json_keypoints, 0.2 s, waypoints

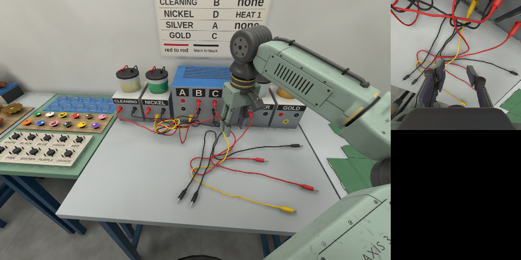R 683 -88 931, 4 1 -100, 45 -89 1, 48. Base. Camera 240 5 1300, 75 5 -66, 6 -100 0
{"arm": {"points": [678.6, -89.7, 1051.1, 667.8, -58.1, 931.0, 698.1, -118.9, 931.5]}, "base": [0.0, 0.0, 0.000]}

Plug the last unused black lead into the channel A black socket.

{"arm": {"points": [663.4, -72.2, 1050.4, 633.6, -59.5, 929.9, 698.0, -81.3, 930.9]}, "base": [0.1, 0.0, 0.000]}
